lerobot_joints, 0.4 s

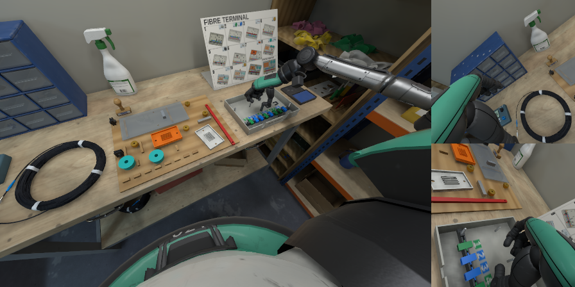R joints 64 74 -68 90 111 -55 -47, 500 -336 967, 0 5 -100, 61 79 4, 20, tips 16 20 107, 17 66 108, 6 43 74, -9 41 66, -22 39 60. L joints 95 86 -42 117 89 -105 37, 361 378 1301, 0 -1 -100, -99 -16 0, 96, tips 15 12 123, 21 -106 124, 4 -106 125, -13 -107 122, -28 -104 102. Torso joints 318. Base. Head -18 52. Camera 95 -23 1364, 54 -19 -82, -30 -95 2
{"right_j1.pos": 64.3, "right_j2.pos": 73.7, "right_j3.pos": -68.4, "right_j4.pos": 89.7, "right_j5.pos": 111.4, "right_j6.pos": -55.4, "right_j7.pos": -47.2, "right_grip.pos": 21, "right_thumb_x.pos": 16.0, "right_thumb_y.pos": 20.1, "right_thumb_z.pos": 106.9, "right_index_x.pos": 17.3, "right_index_y.pos": 66.3, "right_index_z.pos": 107.7, "right_middle_x.pos": 6.4, "right_middle_y.pos": 43.3, "right_middle_z.pos": 73.8, "right_ring_x.pos": -9.5, "right_ring_y.pos": 40.6, "right_ring_z.pos": 65.6, "right_little_x.pos": -21.6, "right_little_y.pos": 39.1, "right_little_z.pos": 59.8, "left_j1.pos": 94.5, "left_j2.pos": 86.1, "left_j3.pos": -41.8, "left_j4.pos": 116.7, "left_j5.pos": 89.0, "left_j6.pos": -105.2, "left_j7.pos": 36.6, "left_grip.pos": 100, "left_thumb_x.pos": 15.1, "left_thumb_y.pos": 12.0, "left_thumb_z.pos": 123.1, "left_index_x.pos": 21.1, "left_index_y.pos": -105.7, "left_index_z.pos": 124.2, "left_middle_x.pos": 4.0, "left_middle_y.pos": -106.2, "left_middle_z.pos": 125.3, "left_ring_x.pos": -12.5, "left_ring_y.pos": -106.9, "left_ring_z.pos": 121.5, "left_little_x.pos": -28.1, "left_little_y.pos": -104.4, "left_little_z.pos": 102.2, "t1.pos": 318.4, "forward.pos": 0.0, "left.pos": 0.0, "turn_left.pos": 0.0, "pan.pos": -17.6, "tilt.pos": 51.9}

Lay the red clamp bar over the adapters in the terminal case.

{"right_j1.pos": 68.1, "right_j2.pos": 64.7, "right_j3.pos": -70.6, "right_j4.pos": 85.1, "right_j5.pos": 113.4, "right_j6.pos": -63.0, "right_j7.pos": -58.4, "right_grip.pos": 16, "right_thumb_x.pos": 17.1, "right_thumb_y.pos": 25.0, "right_thumb_z.pos": 106.3, "right_index_x.pos": 17.4, "right_index_y.pos": 65.8, "right_index_z.pos": 107.6, "right_middle_x.pos": 6.4, "right_middle_y.pos": 43.3, "right_middle_z.pos": 73.9, "right_ring_x.pos": -10.5, "right_ring_y.pos": 40.6, "right_ring_z.pos": 65.7, "right_little_x.pos": -21.5, "right_little_y.pos": 39.1, "right_little_z.pos": 60.0, "left_j1.pos": 94.7, "left_j2.pos": 85.9, "left_j3.pos": -41.7, "left_j4.pos": 116.5, "left_j5.pos": 89.0, "left_j6.pos": -105.4, "left_j7.pos": 36.6, "left_grip.pos": 100, "left_thumb_x.pos": 15.1, "left_thumb_y.pos": 12.0, "left_thumb_z.pos": 123.1, "left_index_x.pos": 21.1, "left_index_y.pos": -105.7, "left_index_z.pos": 124.2, "left_middle_x.pos": 4.0, "left_middle_y.pos": -106.2, "left_middle_z.pos": 125.3, "left_ring_x.pos": -12.5, "left_ring_y.pos": -106.9, "left_ring_z.pos": 121.5, "left_little_x.pos": -28.1, "left_little_y.pos": -104.4, "left_little_z.pos": 102.2, "t1.pos": 317.5, "forward.pos": 0.2, "left.pos": 0.0, "turn_left.pos": 0.0, "pan.pos": -17.6, "tilt.pos": 51.9}
